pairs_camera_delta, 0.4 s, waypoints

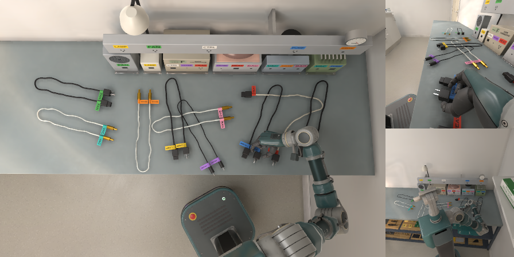R 281 103 1255, -26 57 78, -89 -45 3, 24, tips 15 19 124, 15 74 126, 7 44 74, -10 40 66, -21 39 59. Base. Camera 2125, 0 -13 -99

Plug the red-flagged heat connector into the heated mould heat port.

position x=-1 y=+5 z=+12 grip=+1 thumb thumb_x=+0 thumb_y=+0 thumb_z=+0 index index_x=+0 index_y=+0 index_z=+0 middle middle_x=+0 middle_y=+0 middle_z=-1 ring ring_x=+0 ring_y=+0 ring_z=-1 little little_x=+0 little_y=+1 little_z=-1 | base forward=+0 left=+0 turn_left=+0.0
